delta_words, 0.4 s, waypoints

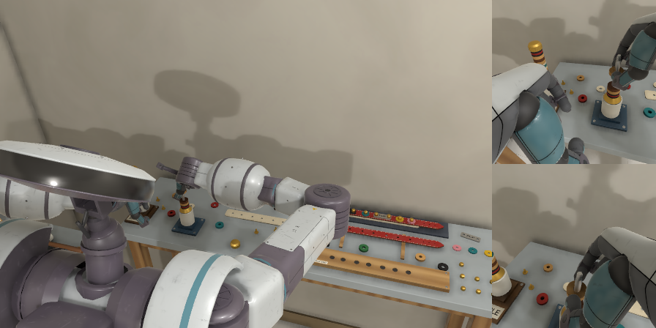R -295 950 1233, -42 89 16, 30 -3 95, 13, tips 25 34 133, 26 80 135, 9 55 84. L -398 950 1113, 42 91 8, 21 -1 -98, 29, tips 24 -24 133, 25 -92 135, 9 -54 93. Camera 1934, -4 57 82, 100 7 0

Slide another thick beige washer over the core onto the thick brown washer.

R right 1 down 36 away 1 tipaway 0 close 13t500503499i500495498m500500500 L right 0 open 1t500500500i500500500m500500499
